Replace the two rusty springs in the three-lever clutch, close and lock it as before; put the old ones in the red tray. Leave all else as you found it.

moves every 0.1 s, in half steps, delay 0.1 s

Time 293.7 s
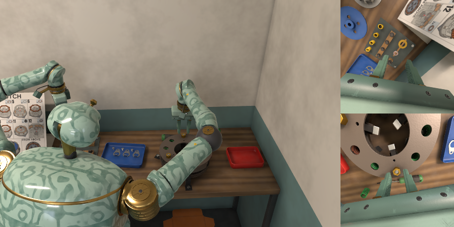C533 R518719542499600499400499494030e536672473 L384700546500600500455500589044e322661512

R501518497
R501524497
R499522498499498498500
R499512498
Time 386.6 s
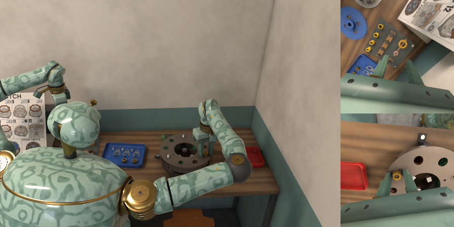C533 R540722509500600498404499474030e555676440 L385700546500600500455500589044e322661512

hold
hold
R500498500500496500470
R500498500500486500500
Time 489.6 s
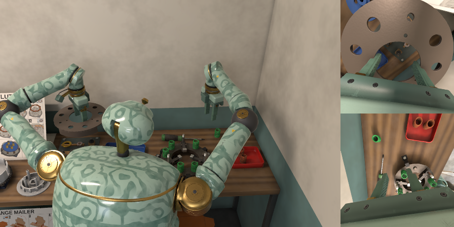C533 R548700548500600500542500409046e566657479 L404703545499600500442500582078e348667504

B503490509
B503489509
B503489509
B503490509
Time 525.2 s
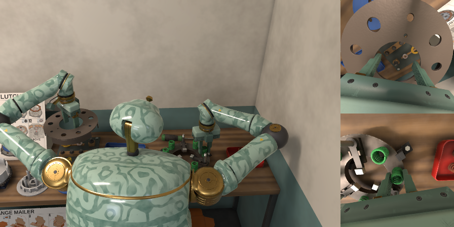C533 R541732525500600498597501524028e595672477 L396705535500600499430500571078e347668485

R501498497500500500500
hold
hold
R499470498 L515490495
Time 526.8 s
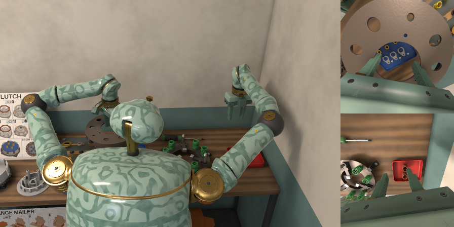C533 R579702550499600498597501524046e588659479 L444707529499600499434500575078e376662510

R538490519 L602494484
L600494484500506500500
R501500497 L602492484500506500500
L602494484500506500500
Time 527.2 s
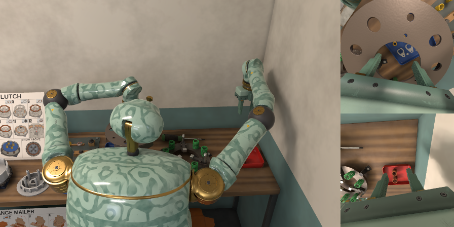C533 R589700556500600499597500524046e583659485 L465708527499600499437500578078e394661517

L600496484502506499500
L600494484502506499500
L602494484501506497500
L602494484499506498500
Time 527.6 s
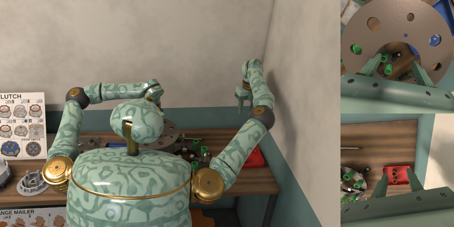C533 R589700556500600500597500524046e583659485 L489709524499600499440500580078e420660518

L600496484500506500500
L592496487502504499500
L584496487
L568500490501502497500
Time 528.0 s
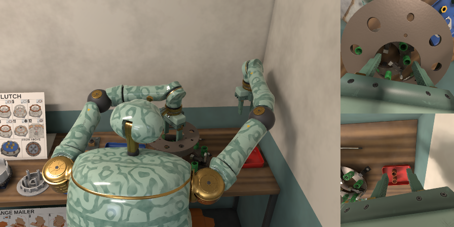C533 R589700556500600500597500524046e583659485 L509710521499600499443500582078e440661513

L552504491
L534512495
L518522498
L506520500
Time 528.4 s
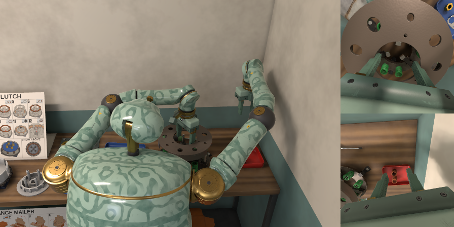C533 R589700556500600500597500524046e583659485 L519713520499600499443501582078e448663511

L500506500
hold
hold
hold
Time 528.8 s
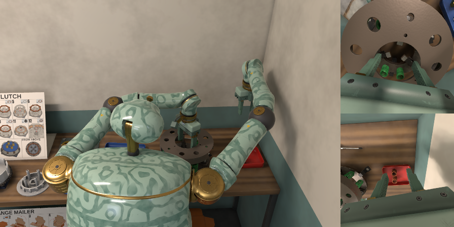C533 R589700556500600500597500524046e583659485 L520717520500600499443500582078e449666511

hold
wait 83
L499496496
L496504495
L496508495
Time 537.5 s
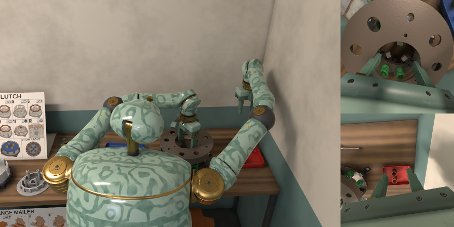C533 R589700556500600500597500524046e583659485 L520718520500600499443500582078e448667512

L497508497500502500500
L497508497
L497510497
L497508497
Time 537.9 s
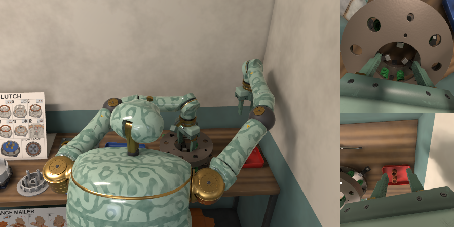C533 R589700556500600500597500524046e583659485 L520722520500600499444500583078e448668512

L499504498
L499502498
L499502498
hold
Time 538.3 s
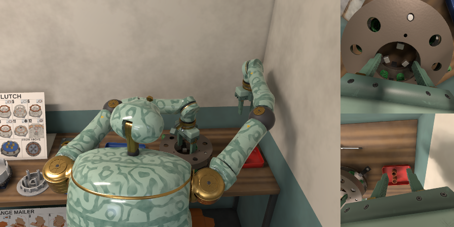C533 R589700556500600500597500524046e583659485 L520725520500600499444500583078e448671513

hold
hold
hold
hold
hold
hold
hold
hold
L499490496
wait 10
L497492497
L497494499
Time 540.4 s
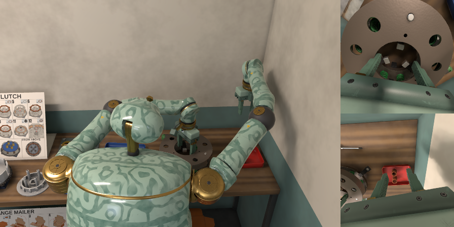C533 R589700556500600500597500524046e583659485 L520726520500600499444500583078e448671513

L499496498
L499496496
L499498496
L497500499
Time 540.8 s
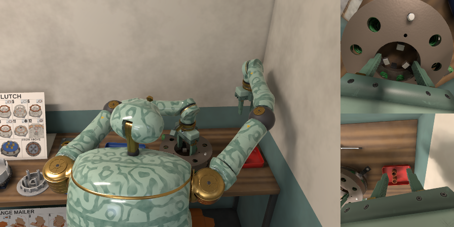C533 R589700556500600500597500524046e583659485 L520727520500600499444500583078e448672514

L499500498
L499498496
L499500496
hold
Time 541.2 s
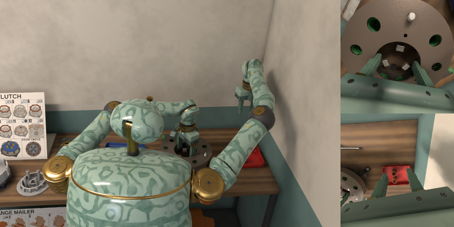C533 R589700556500600500597500524046e583659485 L520729520499600499444500583078e448672514

L499498498
hold
hold
hold
hold
R499496498
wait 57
L499498498500500500511
hold
hold
hold
hold
hold
hold
hold
hold
hold
hold
hold
hold
hold
hold
hold
hold
hold
hold
hold
hold
hold
hold
hold
hold
hold
hold
hold
hold
hold
hold
hold
hold
hold
hold
hold
hold
hold
hold
hold
hold
hold
hold
hold
hold
hold
hold
hold
hold
hold
L499498498500500500489
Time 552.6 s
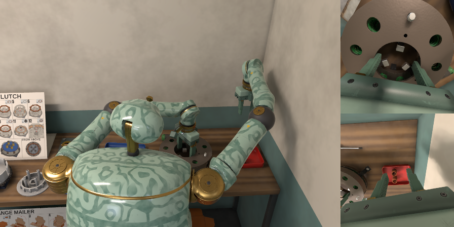C533 R589700556500600500597500524046e583659485 L520729520499600499444500583078e448672514

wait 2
L499498498
hold
L499474498
L499440498
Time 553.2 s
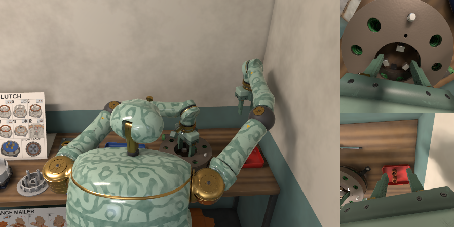C533 R589700556500600500597500524046e583659485 L520728520499600499444500583067e448671513

L484420495
L460424492
L427444488
L400466484e401478530
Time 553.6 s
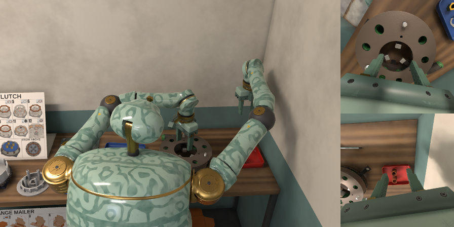C533 R589700556500600500597500524046e583659485 L516715519499600500444500583067e444664513

L386478480500500500500e386488531
L381482478e383492523
L381482478e387494514
L382482480
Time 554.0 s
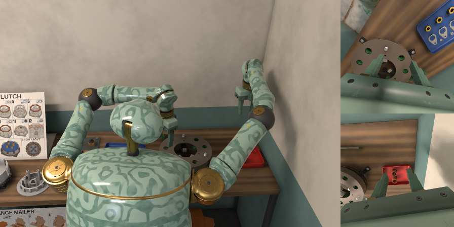C533 R589700556500600500597500524046e583659485 L494709515500600500444500583067e422660518

L382482480
L381482478
L381482478
L382482480500500500500
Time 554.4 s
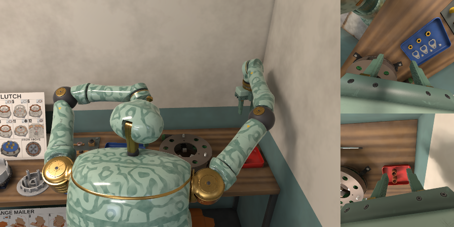C533 R589700556500600500597500524046e583659485 L470705511500600500444500583067e398659517

L382482480
L381482478
L381482478
L384482479
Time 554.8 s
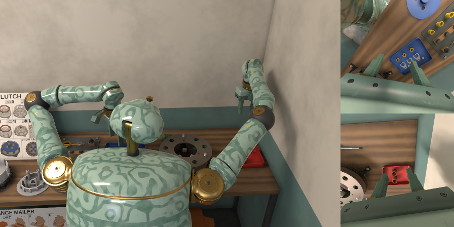C533 R589700556500600500597500524046e583659485 L446701507501600501444500583067e374660508

L413486484
L457494491
hold
hold
